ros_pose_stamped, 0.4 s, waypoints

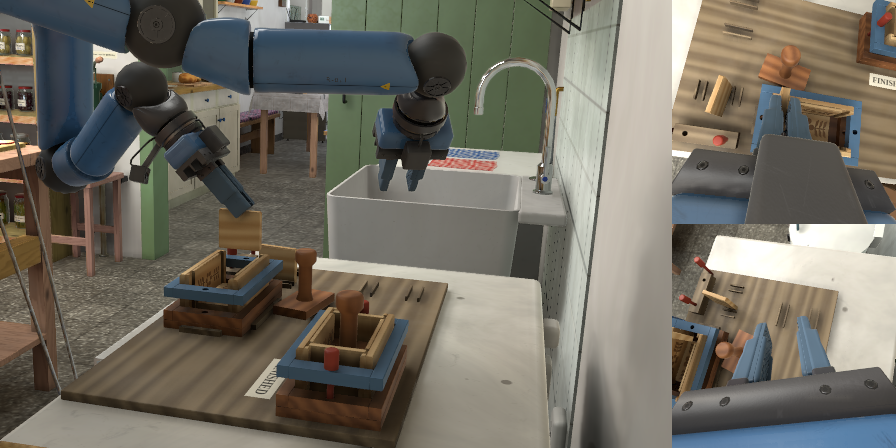R 658 111 208, -26 63 -74, 92 38 0, 30. L 433 80 157, 69 1 -72, 1 -100 0, 8. Base. Camera 825 -974 397, -22 95 -23, 97 24 4
right_pose: {position: {x: 0.6577, y: 0.1110, z: 0.2084}, orientation: {x: -0.518, y: -0.774, z: -0.202, w: 0.302}}
right_gripper: {position: 0.0300}
left_pose: {position: {x: 0.4332, y: 0.0797, z: 0.1570}, orientation: {x: -0.928, y: -0.006, z: -0.371, w: 0.003}}
left_gripper: {position: 0.0081}
base: {forward: 0.0000, left: 0.0000, turn_left: 0.000}

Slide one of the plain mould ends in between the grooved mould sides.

right_pose: {position: {x: 0.6576, y: 0.1112, z: 0.2083}, orientation: {x: -0.518, y: -0.774, z: -0.202, w: 0.302}}
left_pose: {position: {x: 0.4341, y: 0.0799, z: 0.1532}, orientation: {x: -0.929, y: -0.013, z: -0.371, w: 0.004}}
left_gripper: {position: 0.0003}
base: {forward: -0.0007, left: -0.0002, turn_left: 0.000}
